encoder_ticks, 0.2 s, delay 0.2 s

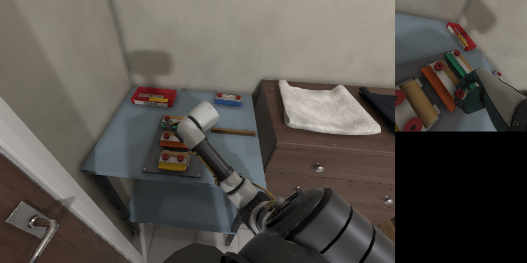R joints 12 23 113 8 -88 28, 476 -364 56, 1 1 -100, 92 -39 0, 18, tips 15 30 124, 23 63 125, 6 63 125, -10 42 57, -22 41 51. Torso joints 358. Base. Head -39 44. Camera 68 -57 611, 53 -45 -72, -63 -77 2
2179,2310,3332,2134,1046,2371,18,15,30,124,23,63,125,6,63,125,-10,42,57,-22,41,51,358,0,0,2048,1599,2551

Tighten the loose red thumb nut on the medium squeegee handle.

2312,2119,3148,1708,870,2735,3,17,48,118,22,53,122,6,55,121,-11,43,55,-22,42,51,358,0,0,2048,1601,2551
